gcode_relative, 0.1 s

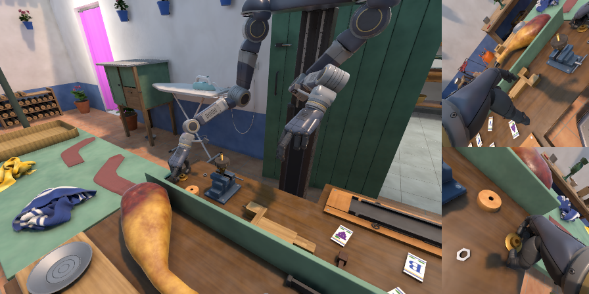R 504 -333 4, 0 0 -100, 100 7 0, 24, tips 16 20 106, 16 74 108, 6 43 73, -10 42 63, -21 39 57. L 412 116 233, 0 0 -100, -94 34 0, 96, tips 15 9 124, 24 -100 125, 6 -103 125, -10 -40 66, -21 -39 59. Base. Camera 996 284 555, -70 -55 -46, -60 80 -4

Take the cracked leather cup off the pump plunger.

T1 G91 G1 X0.1 Y-0.2 Z6.5 A0.0 B0.0 C0.0 S24.2
T1 M100 (little) -0.9 0.0 1.0
T2 G91 G1 X3.4 Y-14.0 Z-0.4 A0.0 B0.0 C0.0 S78.3
